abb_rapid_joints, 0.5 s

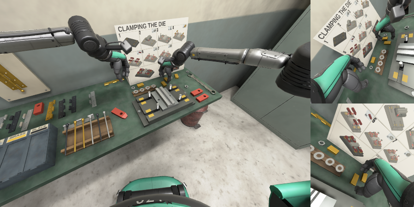R joints 103 35 -107 79 -100 44 -151, 654 -119 49, 0 0 -100, 93 37 0, 51, tips 15 15 124, 24 80 125, 6 81 125, -10 40 66, -21 39 60. L joints 114 45 -102 106 73 -60 50, 558 99 141, 0 1 -100, -95 30 0, 30, tips 15 -24 124, 24 -69 125, 6 -69 125, -10 -40 66, -21 -39 59. Torso joints 230. Base. Camera 143 -8 427, 64 -7 -76, -9 -100 1
T_ROB_R: MoveAbsJ [103.4,35.0,-106.8,78.7,-100.5,43.6,-150.7], vmax, fine, tool0;
T_ROB_R: g_MoveTo 50.7;
T_ROB_R: Set_thumb [15.3,14.7,124.1];
T_ROB_R: Set_index [24.0,79.9,125.1];
T_ROB_R: Set_middle [5.9,80.9,125.1];
T_ROB_R: Set_ring [-9.8,39.9,66.1];
T_ROB_R: Set_little [-21.0,39.4,59.8];
T_ROB_L: MoveAbsJ [114.1,45.5,-102.5,106.0,72.8,-59.9,49.6], vmax, fine, tool0;
T_ROB_L: g_MoveTo 30.4;
T_ROB_L: Set_thumb [14.9,-23.9,123.9];
T_ROB_L: Set_index [23.7,-69.3,125.3];
T_ROB_L: Set_middle [5.9,-69.3,125.4];
T_ROB_L: Set_ring [-10.2,-39.9,66.0];
T_ROB_L: Set_little [-21.2,-39.3,59.2];
Set_torso [230.3];
Set_base [0.0,0.0,0.0];

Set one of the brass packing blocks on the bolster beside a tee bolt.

T_ROB_R: MoveAbsJ [100.5,33.5,-108.3,77.7,-104.8,41.1,-145.9], vmax, fine, tool0;
T_ROB_R: g_MoveTo 35.7;
T_ROB_R: Set_thumb [15.3,21.2,124.2];
T_ROB_R: Set_index [24.0,70.7,125.1];
T_ROB_R: Set_middle [5.8,71.1,125.1];
T_ROB_R: Set_ring [-9.8,40.1,65.3];
T_ROB_R: Set_little [-20.8,39.4,59.9];
T_ROB_L: MoveAbsJ [105.5,51.7,-93.9,95.0,103.5,-55.6,-15.4], vmax, fine, tool0;
T_ROB_L: g_MoveTo 30.7;
T_ROB_L: Set_thumb [15.0,-24.1,123.8];
T_ROB_L: Set_index [24.2,-69.1,125.3];
T_ROB_L: Set_middle [5.9,-69.4,125.3];
T_ROB_L: Set_ring [-10.3,-39.8,65.9];
T_ROB_L: Set_little [-20.9,-39.4,59.3];
